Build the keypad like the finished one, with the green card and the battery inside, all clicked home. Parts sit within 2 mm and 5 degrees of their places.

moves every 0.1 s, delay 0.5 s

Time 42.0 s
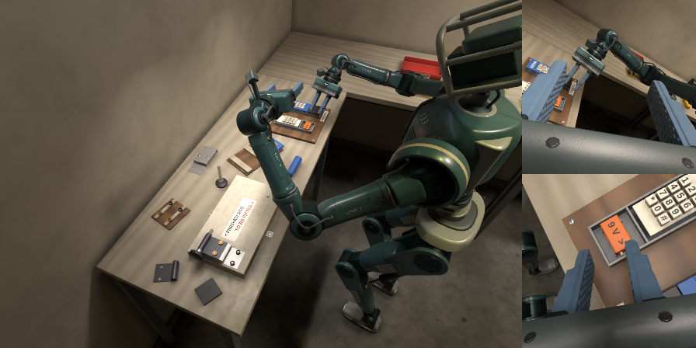C547 R559697525450575456434500575031e661679541 L516630454538516591590470468076e529679368

R553481540500529501500 L489558534481473503500e498504534
R553481539500528501500 L489556532481474501500e500506544
R553481538501527501500 L490555531481475499500
R553481537501525501500 L491555529482475498500
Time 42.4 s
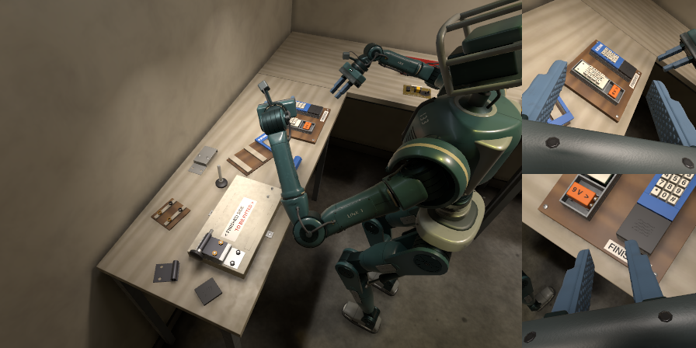C547 R582687543433573487481500598031e690669541 L511658472497543590598482512076e531682367

R547482533501520501500 L493550524485479498500
R539485527500515501500 L496543518489484497500
R527490519500510500500 L497531511493491498500
R517494512500506499500 L498520505497496499500
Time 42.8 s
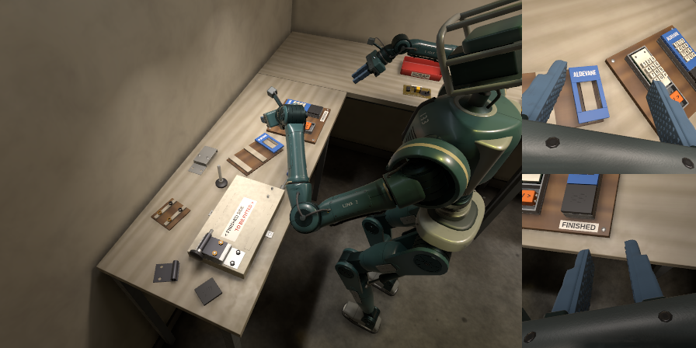C547 R602680557432572512517501598031e714640533 L507679484469563572588491546076e531684384

R508497505 L499509502
R503499502
hold
R500500500 L500500500
